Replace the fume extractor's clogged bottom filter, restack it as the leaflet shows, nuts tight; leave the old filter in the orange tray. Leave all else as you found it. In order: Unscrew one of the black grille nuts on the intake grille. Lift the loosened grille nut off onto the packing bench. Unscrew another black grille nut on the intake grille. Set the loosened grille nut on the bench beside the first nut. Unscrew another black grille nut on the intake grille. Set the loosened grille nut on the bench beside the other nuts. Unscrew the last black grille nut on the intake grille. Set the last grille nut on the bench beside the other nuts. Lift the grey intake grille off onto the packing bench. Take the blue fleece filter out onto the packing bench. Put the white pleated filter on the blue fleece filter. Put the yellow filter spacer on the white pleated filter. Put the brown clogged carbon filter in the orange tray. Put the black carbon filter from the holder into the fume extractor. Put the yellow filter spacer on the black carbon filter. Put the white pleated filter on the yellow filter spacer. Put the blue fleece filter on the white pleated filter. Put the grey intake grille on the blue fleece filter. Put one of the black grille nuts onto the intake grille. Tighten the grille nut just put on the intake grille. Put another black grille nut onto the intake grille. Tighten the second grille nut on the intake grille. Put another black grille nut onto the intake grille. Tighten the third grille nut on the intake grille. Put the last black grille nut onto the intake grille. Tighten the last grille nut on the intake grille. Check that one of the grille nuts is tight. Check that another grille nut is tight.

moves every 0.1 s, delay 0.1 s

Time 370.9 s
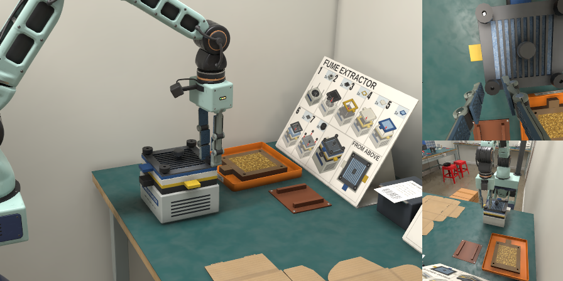C523 R500664619500600500436500577035e429552586

R500500500500445500500
R500500500499445500500
R500500499499445500500
R500500499500446500500
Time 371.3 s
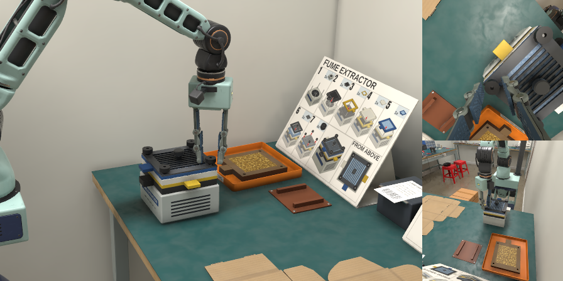C523 R500663619500600500400500504035e431552582

R500501499500445500500
R500501500500445500500
R500500500500444501500
R500500500500446501500
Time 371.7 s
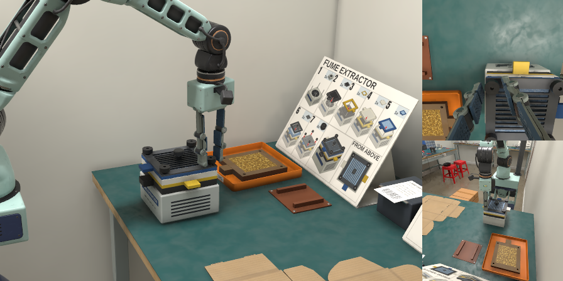C523 R500664619500600500431500427035e434553576

R500500500500446500500
R500501500500445500500
R500500500500454500484
R500500500500492500500
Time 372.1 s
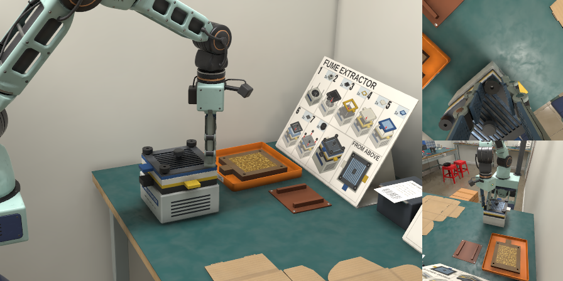C523 R500664618500600500506500400035e437555571

R500500500500533500500
R500500500500551500500
R500500499500555500500
R500499499500555500500
